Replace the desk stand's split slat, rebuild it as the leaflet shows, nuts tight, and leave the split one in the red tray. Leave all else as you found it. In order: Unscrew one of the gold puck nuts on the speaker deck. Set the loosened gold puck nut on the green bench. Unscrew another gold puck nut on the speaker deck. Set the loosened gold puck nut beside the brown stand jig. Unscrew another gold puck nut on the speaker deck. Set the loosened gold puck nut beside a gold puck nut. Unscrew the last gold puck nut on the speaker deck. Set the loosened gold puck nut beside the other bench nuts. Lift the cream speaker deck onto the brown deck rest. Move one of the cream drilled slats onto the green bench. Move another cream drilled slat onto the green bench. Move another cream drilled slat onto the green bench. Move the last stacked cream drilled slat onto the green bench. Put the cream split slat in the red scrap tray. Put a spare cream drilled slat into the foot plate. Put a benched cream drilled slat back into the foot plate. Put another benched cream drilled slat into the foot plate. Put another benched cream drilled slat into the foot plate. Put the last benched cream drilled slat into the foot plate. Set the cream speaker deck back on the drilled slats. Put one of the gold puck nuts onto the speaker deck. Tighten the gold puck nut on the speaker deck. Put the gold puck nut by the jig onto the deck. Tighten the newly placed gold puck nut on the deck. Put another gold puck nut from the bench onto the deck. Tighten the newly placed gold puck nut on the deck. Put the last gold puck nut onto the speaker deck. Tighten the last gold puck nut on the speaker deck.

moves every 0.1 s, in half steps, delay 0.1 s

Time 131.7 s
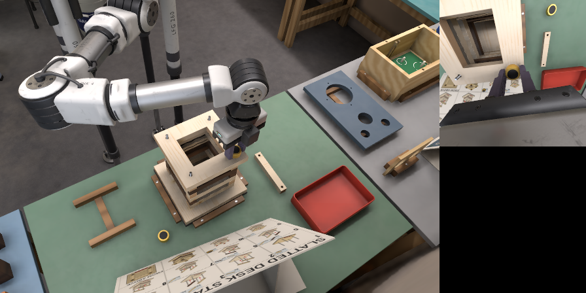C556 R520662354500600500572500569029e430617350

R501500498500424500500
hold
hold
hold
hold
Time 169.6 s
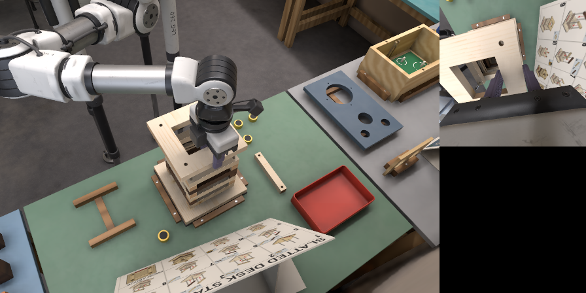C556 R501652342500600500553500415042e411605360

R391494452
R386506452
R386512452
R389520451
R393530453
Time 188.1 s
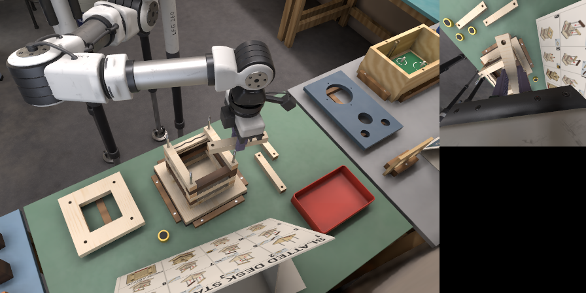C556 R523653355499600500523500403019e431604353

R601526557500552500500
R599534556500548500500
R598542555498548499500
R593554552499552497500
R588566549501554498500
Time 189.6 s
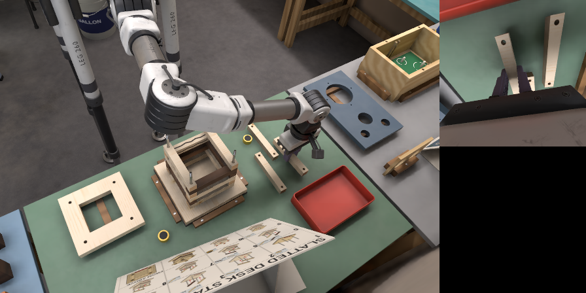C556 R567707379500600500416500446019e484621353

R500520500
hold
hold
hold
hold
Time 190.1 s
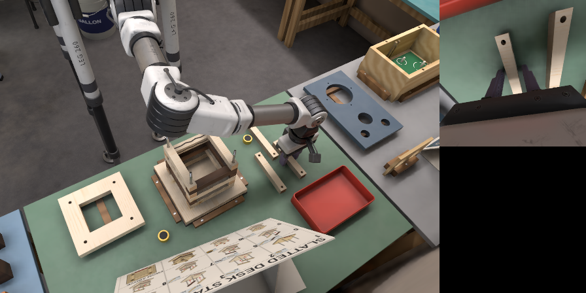C556 R566710379500600500415500447038e485623353

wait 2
R498482499
R498460499
R492430498
R483410497
R463398492
R445400487
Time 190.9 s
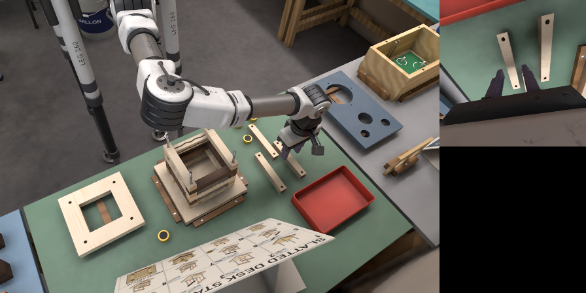C556 R564695379500600500415500447038e479613352

R426408483
R415418479500500500500
R409424477e397458496
R406426478e396464502
R406426478
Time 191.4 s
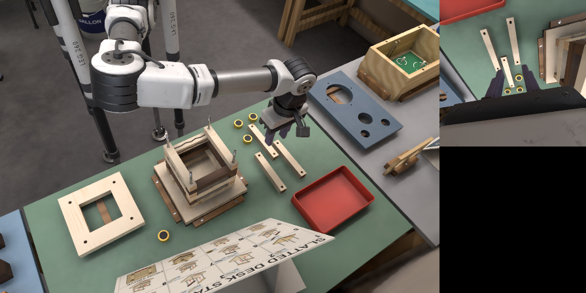C556 R547676375501600500415501447038e460602350

R406426478
R406426478
R408432479e399494520
R412448479e407524514
R423470481e422528513
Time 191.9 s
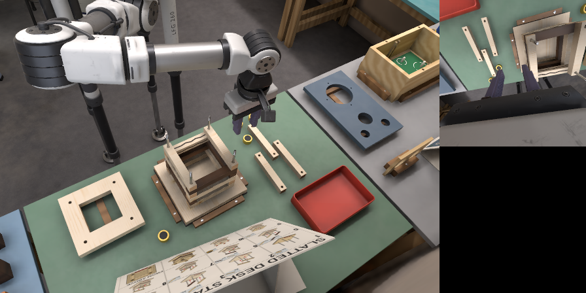C556 R524657369501600500415500447038e434595355

R447498487e444520511
R472520492
R489522498
hold
hold
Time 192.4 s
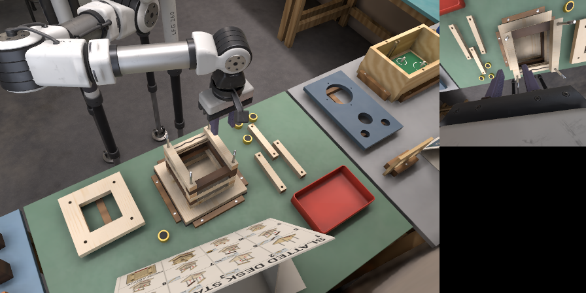C556 R512656366500600500415500447038e422600356

hold
hold
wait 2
R501516498
R501534498
R501558498
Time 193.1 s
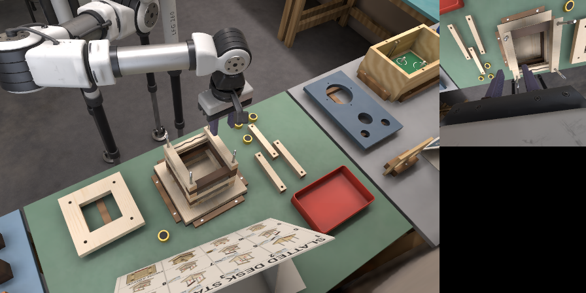C556 R512657366500600500415500447038e422601356

R502568501
R502568501
R502558501
R500546500
R500536500
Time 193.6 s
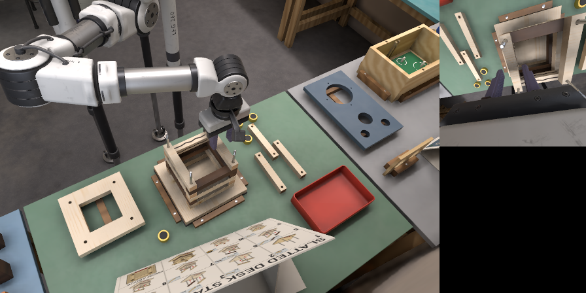C556 R512674366500600500415500447038e423608354

R500522500
hold
hold
R500500500500500500462
hold
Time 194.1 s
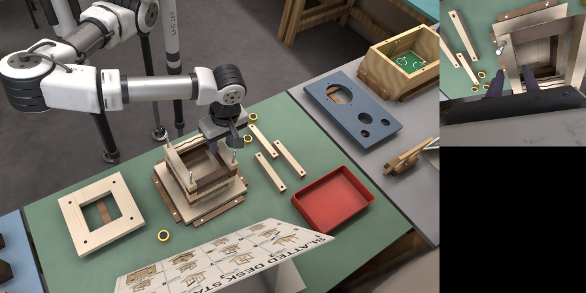C556 R512677366500600500415500447038e423609354

hold
hold
hold
hold
R500496500
R500482500
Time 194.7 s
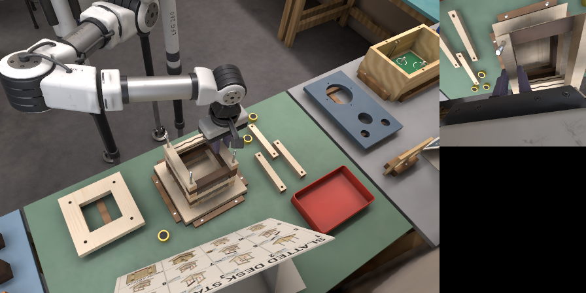C556 R512677366500600500415500447019e423609354

R500466500
R500452500
R500444500
R500438500
R500440500
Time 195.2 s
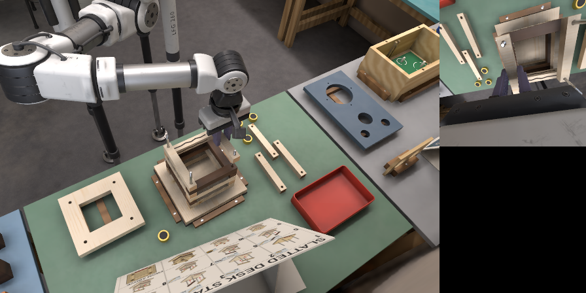C556 R512667366500600500415500447019e422605355

R500446500e497482505
R500458500
R500474500
hold
hold
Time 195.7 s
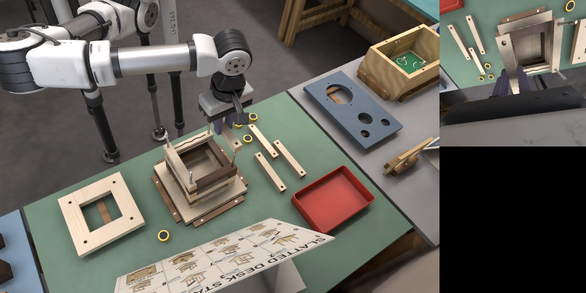C556 R512656366500600500415500447019e422600356

hold
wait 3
R502482501
R505468503
R519474514
R536498526
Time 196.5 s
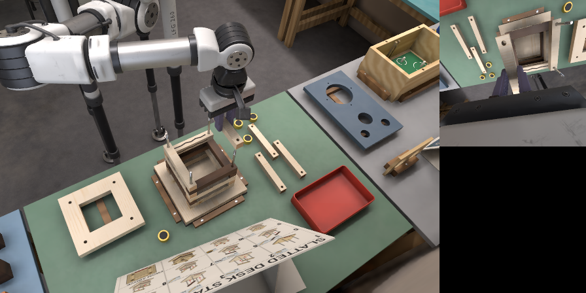C556 R513653367500600500415500447019e422599357

R554532538
R566560545
R573576554
R574578555498500499500e596528477
R574580555
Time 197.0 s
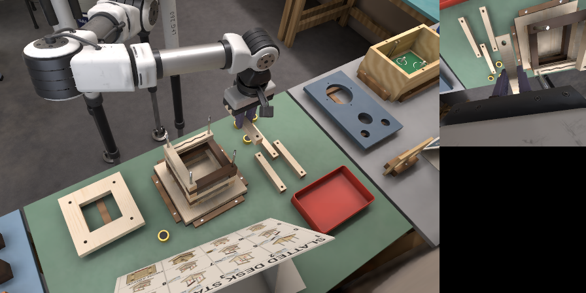C556 R529666379500600500415500447019e444600351

R574580555
R576580556
R576580556
R577580554
R575580553
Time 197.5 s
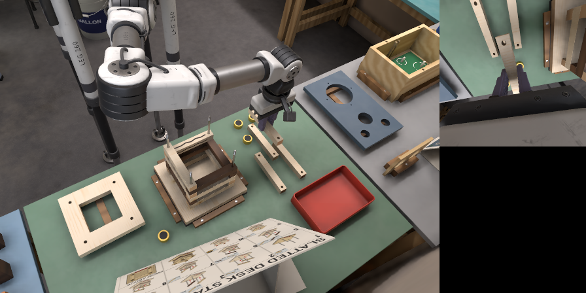C556 R548686392499600499415499447019e470610350

R570582550
R562582545
R544574531501500498500
R523562516
R509548505
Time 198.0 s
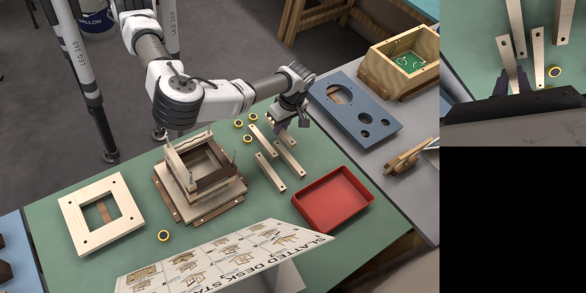C556 R561705402500600500415500447019e488621355

R502534501500500500519
R500518500
hold
R500502500
hold
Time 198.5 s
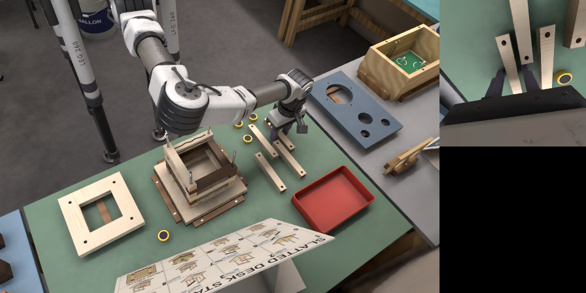C556 R561710402500600500415500447038e489624355

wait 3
R500482500
R500460500
R499428497
R497406498e482454496
R492388493e473446495
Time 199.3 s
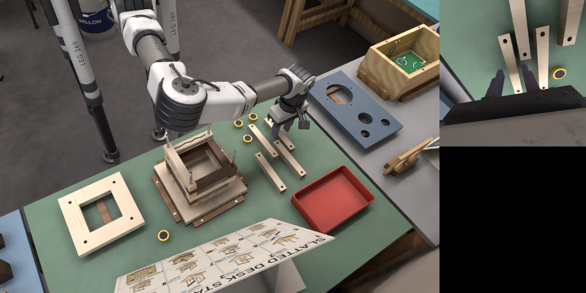C556 R561700402500600500415500447038e487617354

R482384487e464442494
R469386479e447440491
R455394470e434442490
R441406459e418454488
R427418451
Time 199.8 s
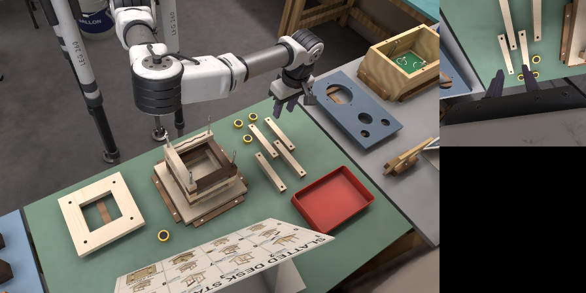C556 R556675398500600500415500447038e478606353

R415434444
R409448438
R405462433
R402472431
R401478433
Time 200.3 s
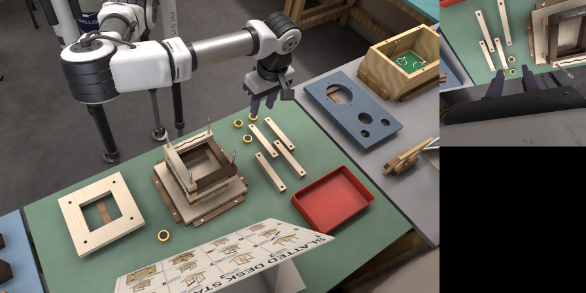C556 R535659384500600500415500447038e450599351

R401478433e378514519
R401478433e381518526
R399480431
R400482430
R402488431
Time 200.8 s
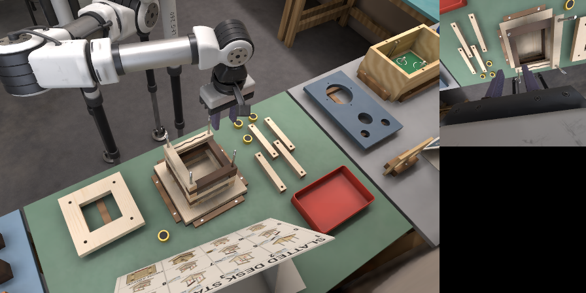C556 R508653365500600500415500447038e415602359

R405498433
R414510441
R439522458
R465528476
R486522492
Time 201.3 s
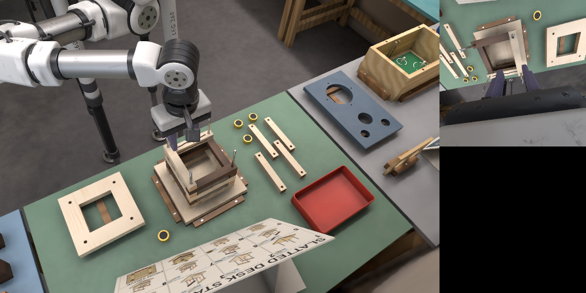C556 R488653352500600500415500447038e400607367

R495510497498500499500
hold
hold
hold
hold
hold
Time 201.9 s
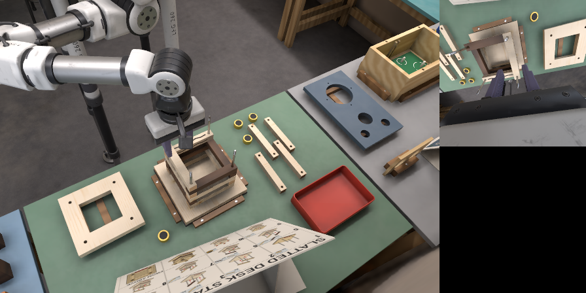C556 R486656350500600500415500447038e398609368

R500516500
R501534498
R500556500
R500568500e498536496
R500568500e498536496
R500558500e499532497
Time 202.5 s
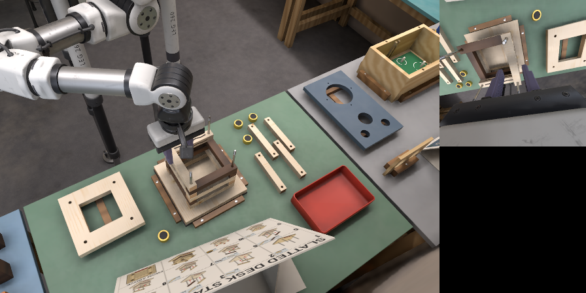C556 R486668350500600500415500447038e397616367

R501546498e502526497
R500538500
R500522500
hold
R500500500
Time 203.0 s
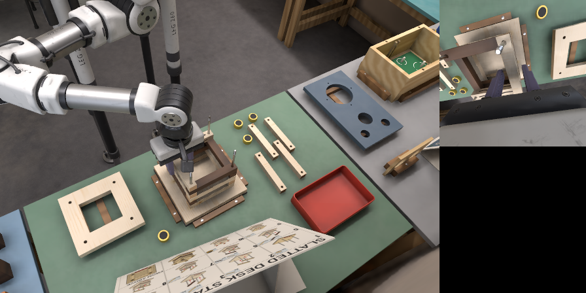C556 R486677350500600500415500447038e397620367

R500500500500500500462
hold
R500500500
hold
hold
hold
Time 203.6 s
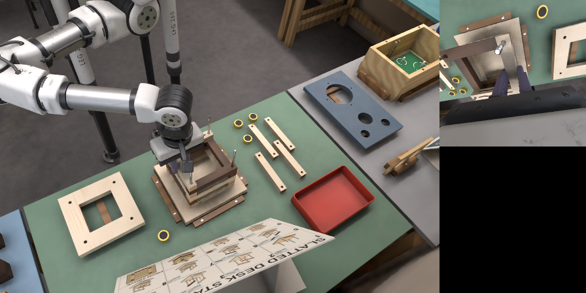C556 R486677350500600500415500447020e397620367

R500496500
R500484500
R500468500
R500452500
R500442500
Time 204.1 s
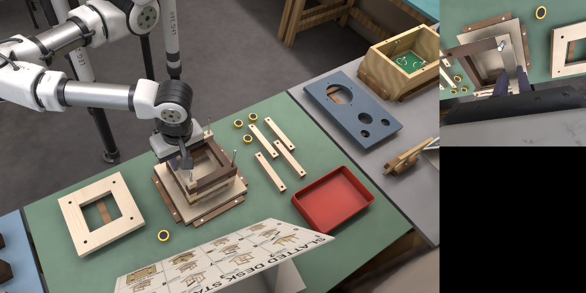C556 R486673350500600500415500447019e397618367

R500438500
R500440500
R500446500
R500458500
R500474500
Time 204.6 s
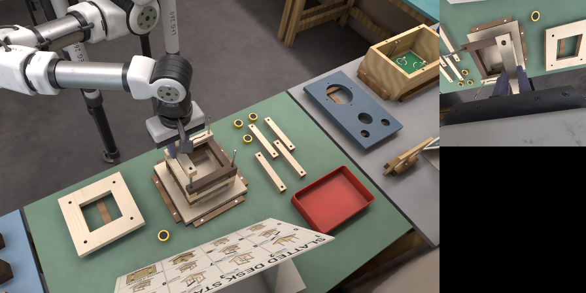C556 R486659350500600500415500447019e398611367

hold
R500498500
hold
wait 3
R508486502
R519474507499500502500
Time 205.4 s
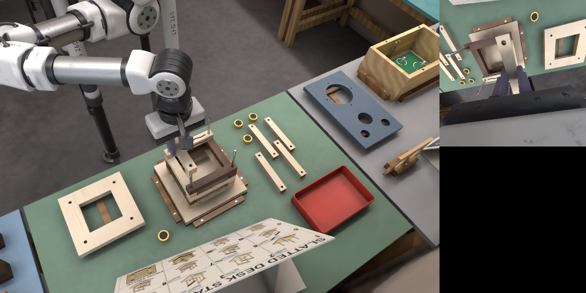C556 R486656350500600500415500447019e398609368

R547470519
R574478529
R596490538e587480453
R604502540
R608512542
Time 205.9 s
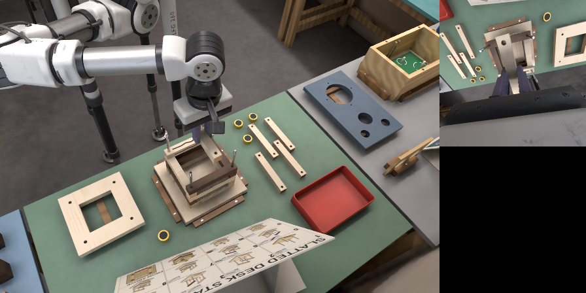C556 R502651357499600499415499447019e410603361

R609516540
R609518540501500498500
R609518540
R608520542
R608520542e613506487
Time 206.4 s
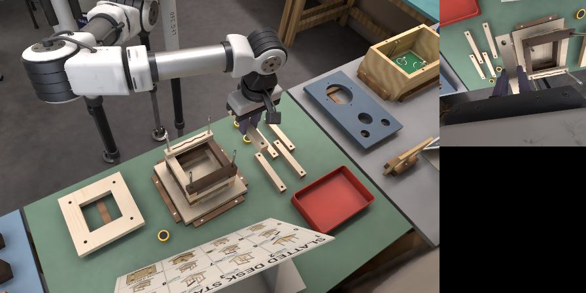C556 R532656368499600500415499447019e444600351

R608520542e618510495
R606522541
R604528540
R603536539
R599548537
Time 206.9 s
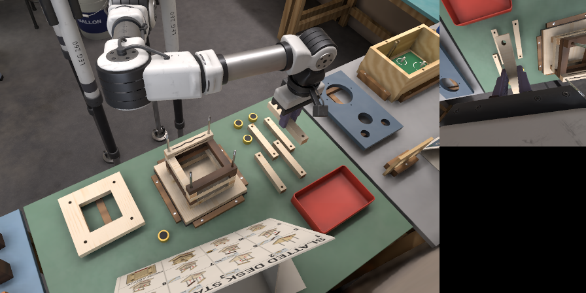C556 R556662377499600500415499447019e467602351

R591562535
R578578529
R566590526
R550602518
R537608513
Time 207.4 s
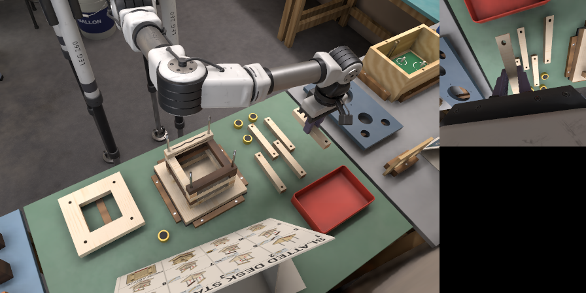C556 R576680385499600500415499447019e490611356

R520612505
R510606503
R502588501
R500566500
R499546497
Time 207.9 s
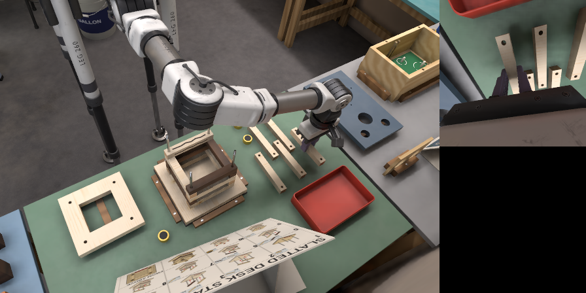C556 R580704387500600499415500447019e497624359

R500532500500500500519
R500518500
hold
hold
hold
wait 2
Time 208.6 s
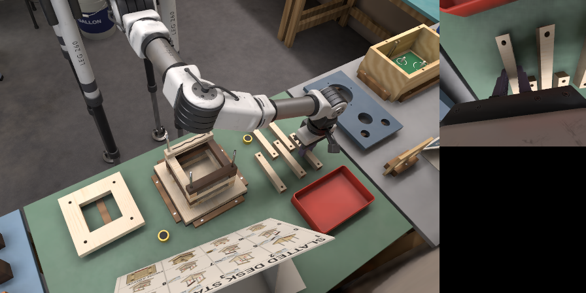C556 R580710387500600499415500447019e498628359

hold
hold
hold
hold
hold
R500482500e497496498
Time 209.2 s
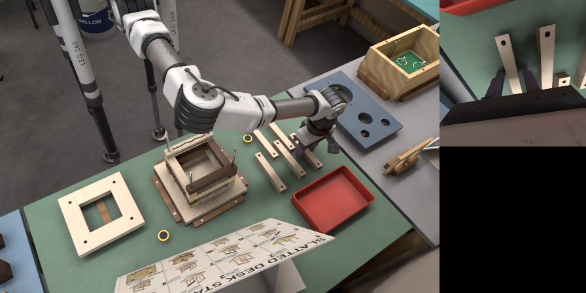C556 R580710387500600499415499447038e498628359

R500462500500498500500e493486496
R498432499500488500500
R495412497500474500500
R482396496500462500500
R465394495500454500500
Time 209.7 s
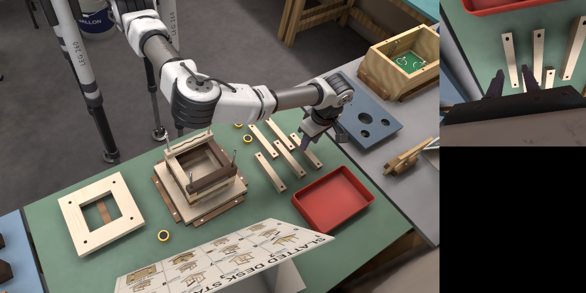C556 R579693386500600499424500435038e495620358

R441404490500452500500
R419420486502452501500
R403438483502454501500
R397450482500456500500
R390456480499458502500
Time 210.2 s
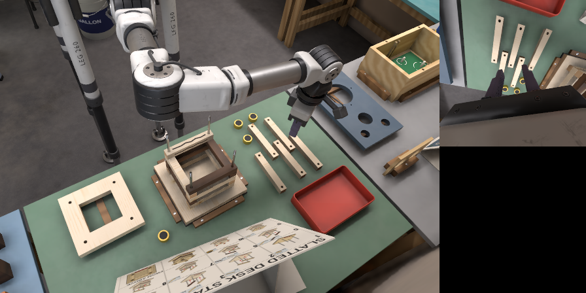C556 R562675384500600500453500412038e480610353

R390458480501458503500
R390458480502458501500e387492490
R390460480502460501500e385496496
R389460482500460500500e383498504
R389460482499458502500
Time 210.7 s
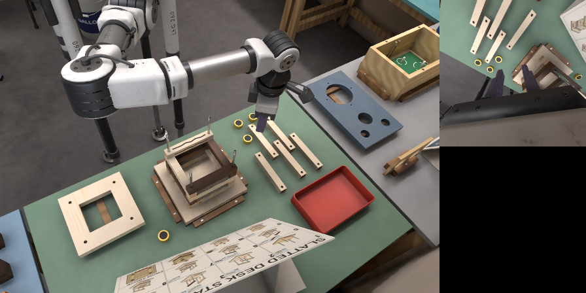C556 R535665379500600500486500401038e452606349

R390458480499458502500
R390458480501458503500
R390460480502458501500
R390464480502456501500
R397478482502454501500e390508550
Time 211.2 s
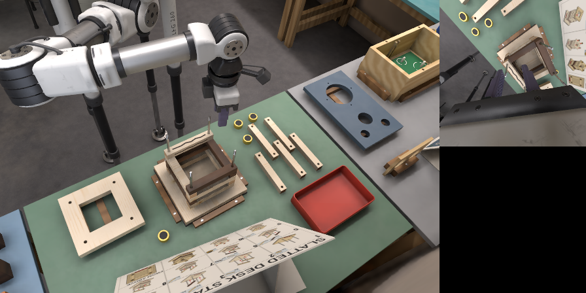C556 R508654374501600499523499403038e423607354

R409496484501452503500e404508549
R438516490499462502500e436514536
R468528495500474500500
R490524497
R497512498502496501500
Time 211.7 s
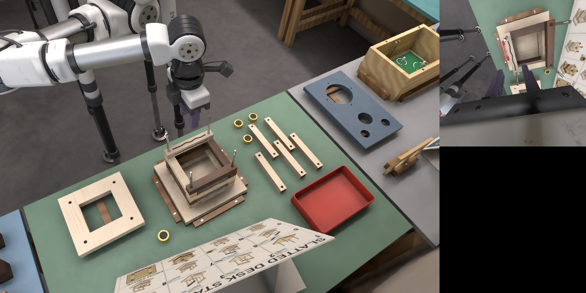C556 R491656371500600500553500415038e402612364

hold
hold
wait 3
R502514501
R502530501
R501552503
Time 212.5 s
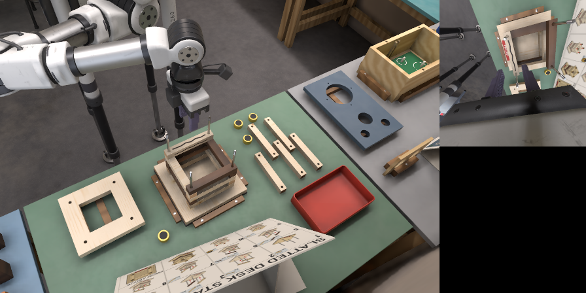C556 R491657371500600500553500415038e402612364

R500566500
R499574502
R500570500
R502560501
R502548501
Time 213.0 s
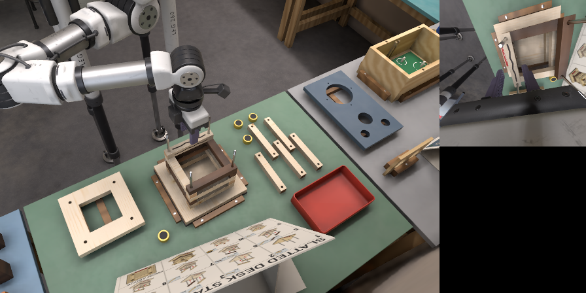C556 R491674371500600500553500415038e401621363

R500540500
R500532500
R500520500
hold
hold
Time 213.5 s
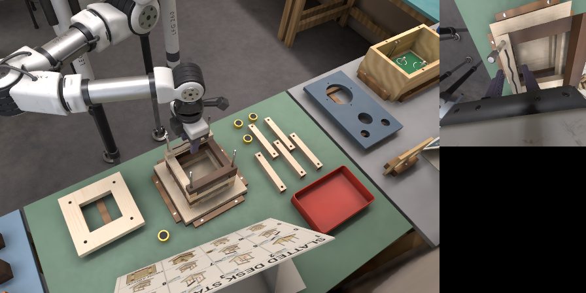C556 R491682371500600500553500415038e401624363

R500498500500500500462
hold
R500500500
hold
hold
hold
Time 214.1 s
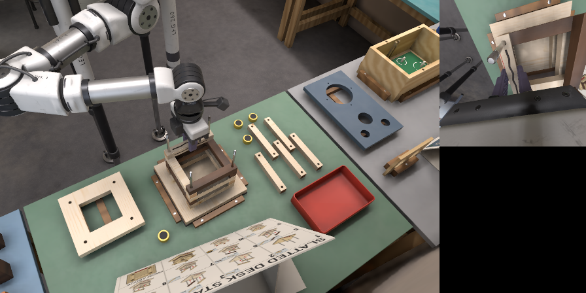C556 R491682371500600500553500415019e401624363

R500498500
R500484500
R500468500
R498454499
R498446499
R500442500
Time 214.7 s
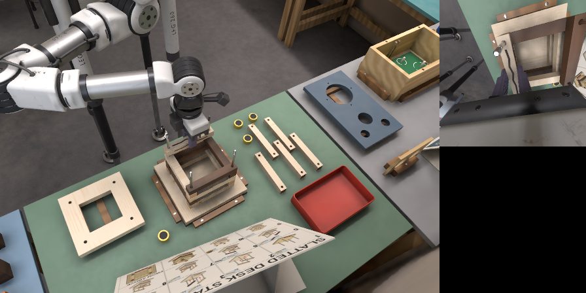C556 R491677371500600500553500415019e401622363

R500440500
R500440500
R500442500e504476500
R500450500e504480500
R500460500e504484500
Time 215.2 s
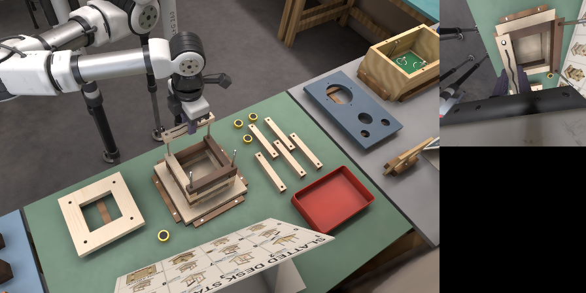C556 R491661371500600500553500415019e402613364

R500476500
hold
hold
hold
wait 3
R508486498
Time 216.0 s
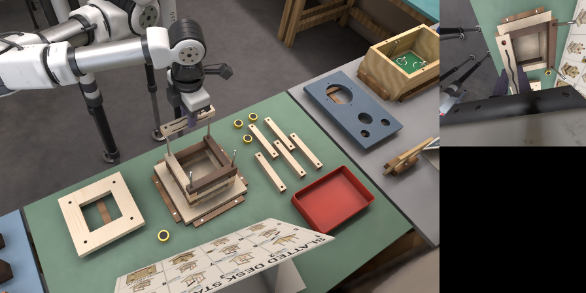C556 R491657371500600500553500415019e402612364

R522472495
R552468487
R581478479
R603492474
R613502473
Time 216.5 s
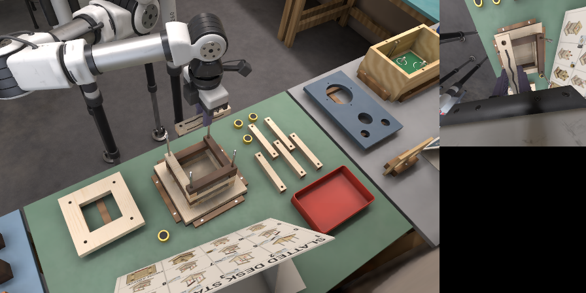C556 R506651368499600500553501415019e417606357

R615510472
R616516470
R616520470
R616520470
R616520470
